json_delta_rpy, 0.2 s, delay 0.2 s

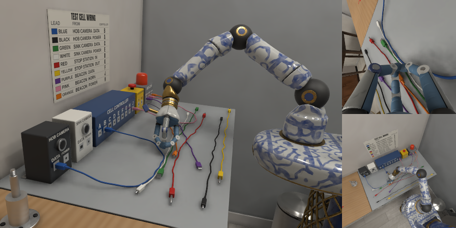R 533 238 37, -12 74 -67, 11 -66 -75, 0, tips 0 0 139, 0 7 140, -8 -6 140. Base. Camera 312 1050 433, 23 -92 -32, -96 -26 7

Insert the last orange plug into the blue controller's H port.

{"arm": {"position": {"x": 0.0, "y": 0.1, "z": 7.3}, "thumb": {"thumb_x": 0.0, "thumb_y": -23.4, "thumb_z": 15.7}, "index": {"index_x": 27.8, "index_y": 15.6, "index_z": 25.1}, "middle": {"middle_x": -27.6, "middle_y": 15.8, "middle_z": 23.7}}}
